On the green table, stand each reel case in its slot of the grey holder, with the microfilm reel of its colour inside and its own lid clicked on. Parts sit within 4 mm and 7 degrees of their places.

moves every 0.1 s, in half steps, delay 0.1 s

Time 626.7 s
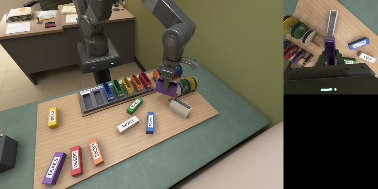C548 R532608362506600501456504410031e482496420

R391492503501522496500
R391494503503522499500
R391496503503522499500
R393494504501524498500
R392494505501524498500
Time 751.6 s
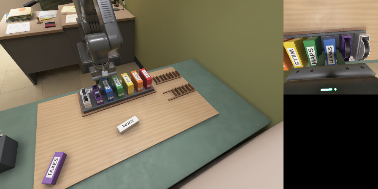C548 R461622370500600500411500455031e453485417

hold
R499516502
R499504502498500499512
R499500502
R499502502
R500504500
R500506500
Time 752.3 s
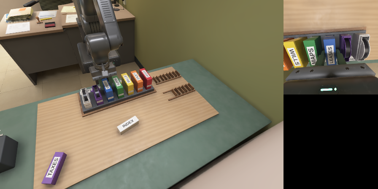C548 R461622370500600500411500455043e453485418

R499504502
R499504502
hold
hold
hold
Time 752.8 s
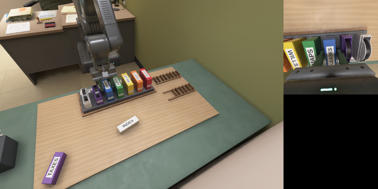C548 R461624370500600499411500455043e454485417

R499484502
R499460502
R496446494500504500500
R490446480500508500500
R484462454500510500507
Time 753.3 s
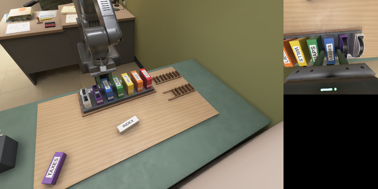C548 R460615369500600499410500457043e451482422

R474482428500514500500
R465498410500516500500
R462508407500514500500
R462514407500514500500
R463516405499514502500
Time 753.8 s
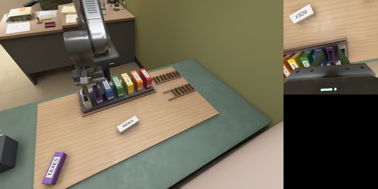C548 R452613347501600500405501469050e447486413

R463516405499512502500
R464516407500512500500
R464516407500514500500
R465516405498514499500
R463518405497514501500
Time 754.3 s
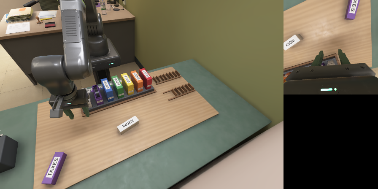C548 R442617320500600501402500481050e444498394

R462518407499514502500
R464518407500514500500
R464518407498514499500
R467520412498512499500
R470524420497512501500
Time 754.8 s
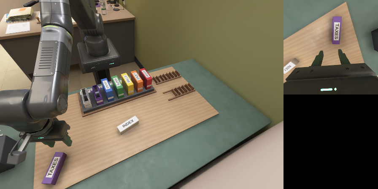C548 R432623294500600500400500494050e440516376

R476526435497512501500
R483526456500510500500
R491524476500506500500
R498518493
R502510501
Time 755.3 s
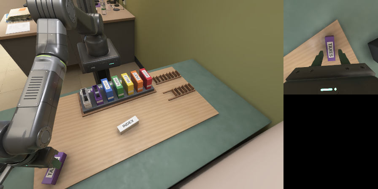C548 R427630280500600501400500503050e437534365

hold
R501498503
hold
hold
R501506503
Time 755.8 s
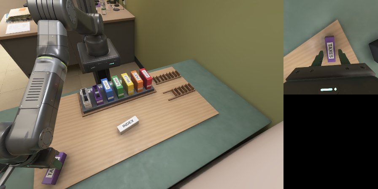C548 R427631280500600500400500503050e437535365

R501522503498502499500
R501532503
R501532503
R501524503500500500475
R501510503
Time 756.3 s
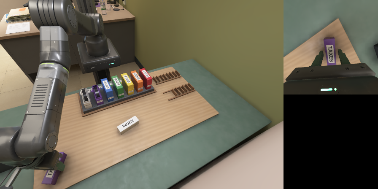C548 R427638280500600500400500503050e437538363

hold
hold
hold
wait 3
R501484504499498502490
R502458507499496502500
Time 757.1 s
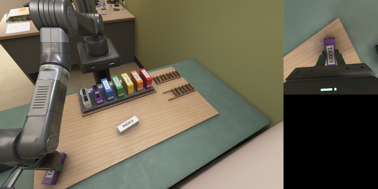C548 R427639280500600500400500503031e437539363

R507436523499494502500
R513430549501490503500
R518434572501486504500
R521446586501486504500
R525458593502486505500
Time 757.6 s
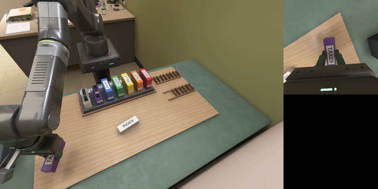C548 R429624290498600499400498495031e439522372

R526466596502486505500
R526470598502486505500
R527472600503486503500
R525474600501486503500
R526474598501486504500
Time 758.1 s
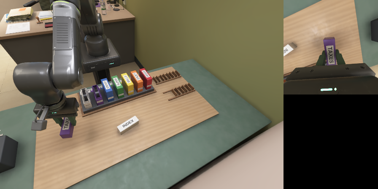C548 R436615316494600500402494482031e443501390

R526474598502486505500
R528474598502486505500
R525476600501486504500
R525480600503486503500
R524488595503486503500
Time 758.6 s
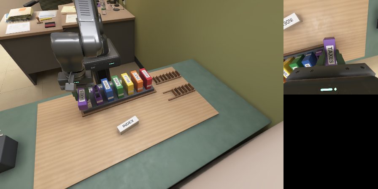C548 R443608343489599499406489469031e445487411

R523500586502486505500
R518514570501488504500
R510528544501492503500
R504528520502496501500
R502520507500498500500
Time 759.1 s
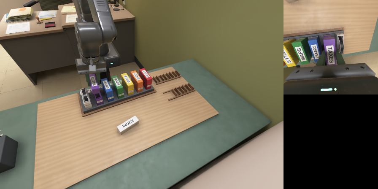C548 R449610363485599499410486458031e448482422

R501512503
R499504502
hold
hold
hold
R500504500
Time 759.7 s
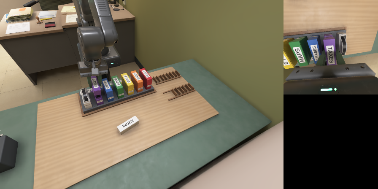C548 R449613364485599499411486457031e449483420

R500514500
R499522502
R501524503501500498500
R501520503
R500512500
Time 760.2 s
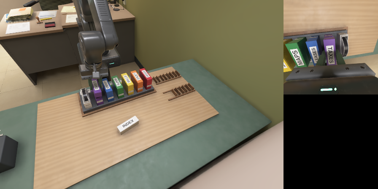C548 R449618364486599500411487457031e450484417

R497504503
R494500504
R494502504498498499500
R497506503494498498500
R499510502497500490500
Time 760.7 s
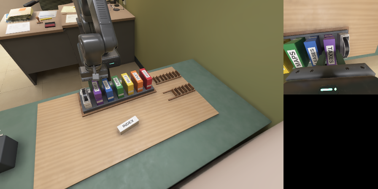C548 R449620364486599499411487457031e451485416

R500508500503500478500
R498504499506500477500
R498500499502500488500
hold
hold
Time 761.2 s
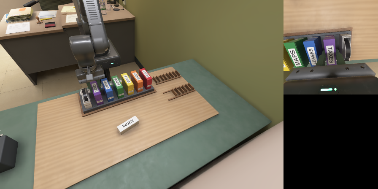C548 R448622364500600500410500456031e447485414

hold
R499510502
R499518502
R499524502
R499530502
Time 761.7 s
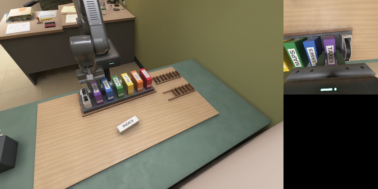C548 R448622364500600500410500456031e447485413

R499532502
hold
hold
R499524502
R499510502
R499502502500500500512
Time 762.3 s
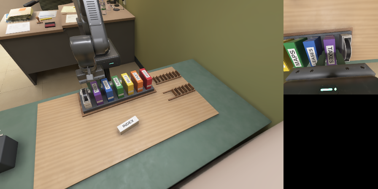C548 R448622364500600500410500456031e447486413

hold
R499506502
R499508502
R500506500
R500506500
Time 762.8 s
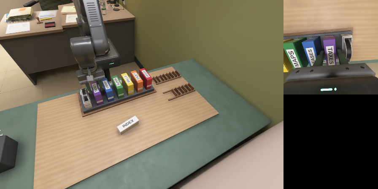C548 R448623364500600500410500456043e447486413

hold
hold
hold
R499484502
R499458502
R504442499500508500500
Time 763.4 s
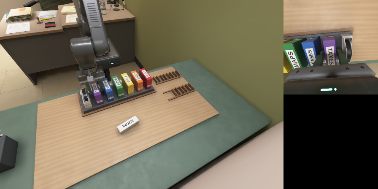C548 R448623364500600500410500456043e447486413

R510444495500520500500
R518458485500530500507
R528474474500534500500
R536488468500536500500
R540498465500538500500
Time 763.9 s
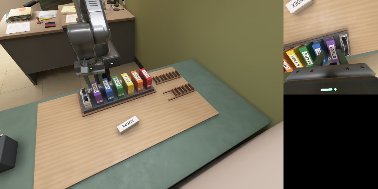C548 R452610360500600500403500475043e446482421

R542504464500538500500
R545508461500538500500
R548510459499538497500
R548512459499536497500
R548514459500536500500
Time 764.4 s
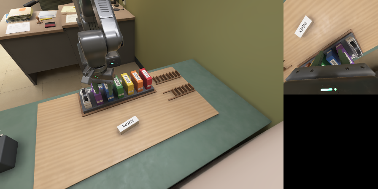C548 R465612349500600500401500512050e452487413

R548516457500538500500
R548518457498538499500
R546518459498538499500
R545520461500538500500
R545524461500536500500
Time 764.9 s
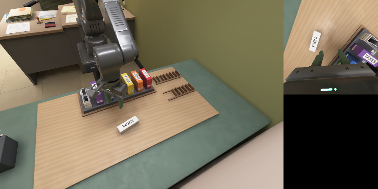C548 R478617337500600500411500546050e461495404

R543528462498536499500
R540534465499538497500
R533538471501534498500
R524540481500528500500
R511534491498520499500
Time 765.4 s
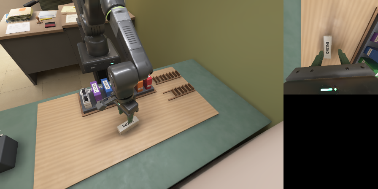C548 R489625327500600501433500574050e469506394

R503524497
R500512500
R499504502500500500500
hold
hold
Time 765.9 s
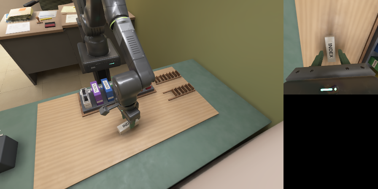C548 R491631325500600500440500580050e471510391

R497500501
R497514501
R497528501
R498532499
R498526499500500500475
R499516502
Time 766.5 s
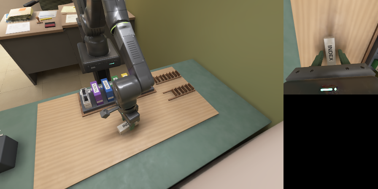C548 R491636325500600500440500580050e472513389

R499506502
R499500502
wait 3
R499500502500500500490
hold
hold
R497484501500498500500
R497458503500494500500
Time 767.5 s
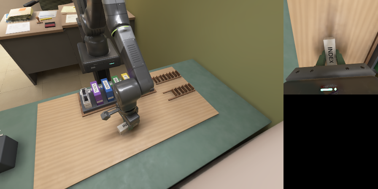C548 R491639325500600500440500580031e473515388

R489432507500486500500
R478418516501476503500
R465420522503468503500
R457434526503466503500
R452450530503466503500
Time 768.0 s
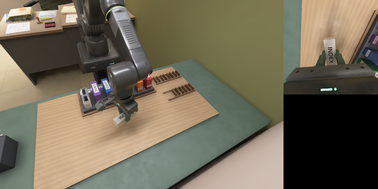C548 R486622328499600501427498568031e467504396

R447460532502464505500
R444468534502464505500
R444474534503464503500
R442478535503464503500
R439482536503464503500
